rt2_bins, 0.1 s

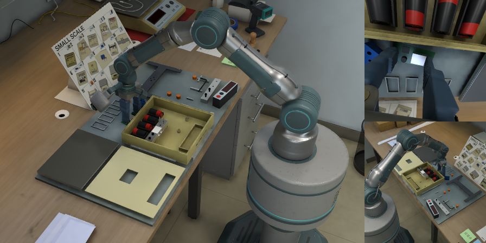R 674 101 29, 2 11 -99, 13 99 11, 60. Base. Camera -149 1273 1259, 33 -67 -66, -89 -45 1

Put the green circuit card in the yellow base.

0 128 127 127 128 128 128 86 128 128 128
